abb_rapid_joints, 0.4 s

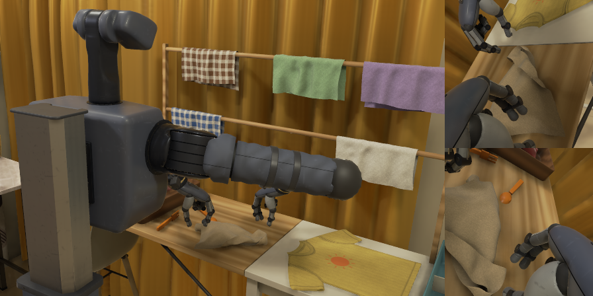R joints 72 66 -91 103 98 -42 -33, 496 -245 75, 0 0 -100, 48 88 0, 32, tips 15 24 124, 24 71 126, 6 70 125, -10 40 66, -22 39 60. L joints 66 20 -94 123 32 -72 61, 365 -73 76, 0 0 -100, -68 73 0, 33, tips 15 -23 125, 23 -71 126, 6 -71 125, -10 -40 66, -21 -39 59. Torso joints 702. Base. Camera -715 -689 680, 86 43 -28, 46 -89 4
T_ROB_R: MoveAbsJ [72.1,65.7,-91.1,103.4,98.4,-41.9,-33.2], vmax, fine, tool0;
T_ROB_R: g_MoveTo 32.0;
T_ROB_R: Set_thumb [15.0,23.5,124.4];
T_ROB_R: Set_index [23.6,70.6,125.7];
T_ROB_R: Set_middle [6.1,70.4,125.4];
T_ROB_R: Set_ring [-9.7,39.9,65.8];
T_ROB_R: Set_little [-21.7,38.8,59.7];
T_ROB_L: MoveAbsJ [65.6,20.2,-94.3,122.8,32.4,-72.1,60.8], vmax, fine, tool0;
T_ROB_L: g_MoveTo 32.8;
T_ROB_L: Set_thumb [14.7,-22.8,124.6];
T_ROB_L: Set_index [23.3,-70.7,125.6];
T_ROB_L: Set_middle [6.3,-70.6,125.2];
T_ROB_L: Set_ring [-9.9,-40.3,66.0];
T_ROB_L: Set_little [-21.4,-39.4,59.3];
Set_torso [701.9];
Set_base [0.0,0.0,0.0];

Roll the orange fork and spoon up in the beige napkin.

T_ROB_R: MoveAbsJ [72.6,62.3,-90.4,96.8,110.9,-50.0,-55.9], vmax, fine, tool0;
T_ROB_R: Set_thumb [15.0,23.1,124.4];
T_ROB_R: Set_index [23.6,71.1,124.9];
T_ROB_R: Set_middle [6.1,71.0,124.9];
T_ROB_R: Set_ring [-9.9,39.9,65.4];
T_ROB_R: Set_little [-21.5,38.8,59.8];
T_ROB_L: MoveAbsJ [65.0,19.2,-94.4,122.1,31.5,-72.8,61.7], vmax, fine, tool0;
T_ROB_L: g_MoveTo 33.1;
T_ROB_L: Set_thumb [14.6,-22.7,124.5];
T_ROB_L: Set_index [23.7,-70.3,125.1];
T_ROB_L: Set_middle [6.7,-70.5,125.6];
T_ROB_L: Set_ring [-10.0,-40.6,65.4];
T_ROB_L: Set_little [-21.1,-39.0,58.7];
